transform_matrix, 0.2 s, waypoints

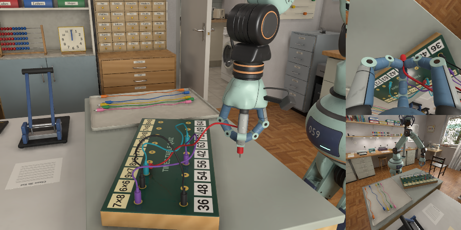R 468 182 143, 1 -1 -100, 100 4 1, 3, tips 0 -10 131, 9 5 131, -8 3 131. Base. Camera 759 701 436, -24 -90 -37, -97 26 0
matrix: -0.037 0.999 0.007 0.468 0.999 0.037 -0.006 0.182 -0.006 0.007 -1.000 0.143; gripper: 0.003; thumb: 0.000 -0.010 0.131; index: 0.009 0.005 0.131; middle: -0.008 0.003 0.131
base: 0.000 0.000 0.000

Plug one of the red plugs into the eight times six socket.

matrix: -0.010 1.000 0.005 0.477 1.000 0.010 -0.007 0.172 -0.007 0.005 -1.000 0.182; gripper: 0.000; thumb: 0.000 -0.006 0.128; index: 0.002 0.001 0.126; middle: -0.001 0.000 0.125
